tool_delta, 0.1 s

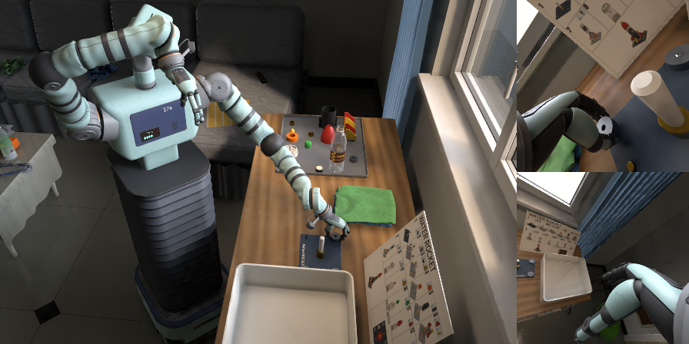R -185 598 977, 0 100 0, 54 0 -84, 81, tips 13 -10 103, 18 89 104, 3 90 105. L 254 1206 1088, 0 100 4, -99 0 11, 26, tips 12 -20 104, 18 -57 105, 3 -60 105. Base. Camera 1242, -1 63 77, 100 2 0

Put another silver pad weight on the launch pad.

R500500500 L500500504500500500485t501485496i499508498m500507498
